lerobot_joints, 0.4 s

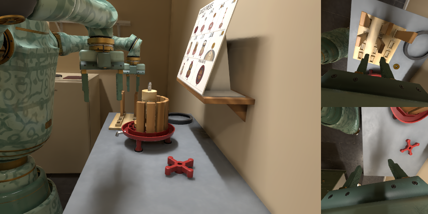R joints 124 53 -98 131 -117 116 -70, 394 -227 230, 4 -12 -99, 95 30 0, 76. L joints 109 57 -96 115 128 -107 4, 465 254 170, 0 -1 -100, 100 3 0, 32. Torso joints 244. Base. Camera 485 -851 362, 10 96 -24, 99 -10 4
{"right_j1.pos": 123.9, "right_j2.pos": 53.5, "right_j3.pos": -98.4, "right_j4.pos": 130.8, "right_j5.pos": -116.7, "right_j6.pos": 116.3, "right_j7.pos": -70.2, "right_grip.pos": 69, "left_j1.pos": 109.0, "left_j2.pos": 56.6, "left_j3.pos": -95.6, "left_j4.pos": 115.5, "left_j5.pos": 127.7, "left_j6.pos": -106.7, "left_j7.pos": 4.2, "left_grip.pos": 29, "t1.pos": 244.1, "forward.pos": 0.0, "left.pos": 0.0, "turn_left.pos": 0.0}

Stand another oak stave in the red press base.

{"right_j1.pos": 123.9, "right_j2.pos": 53.4, "right_j3.pos": -98.5, "right_j4.pos": 130.8, "right_j5.pos": -116.7, "right_j6.pos": 116.4, "right_j7.pos": -70.2, "right_grip.pos": 69, "left_j1.pos": 106.9, "left_j2.pos": 59.2, "left_j3.pos": -93.9, "left_j4.pos": 112.0, "left_j5.pos": 126.5, "left_j6.pos": -107.5, "left_j7.pos": -6.5, "left_grip.pos": 29, "t1.pos": 244.1, "forward.pos": 0.1, "left.pos": 0.1, "turn_left.pos": 0.0}
